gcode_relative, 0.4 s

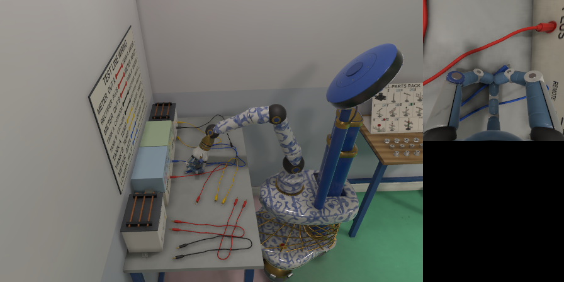R 599 9 6, 47 23 -86, 76 -60 26, 3, tips 0 -8 133, 8 5 130, -9 6 132. Base. Camera 474 1165 1134, 1 -78 -63, -100 1 -3

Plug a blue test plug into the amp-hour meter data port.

G91 G1 X-0.1 Y0.1 Z-2.6 A0.0 B0.0 C0.0 S0.0
M100 (thumb) 0.0 2.0 -1.4
M100 (index) -1.0 -0.5 -0.6
M100 (middle) 1.8 -1.3 -1.5
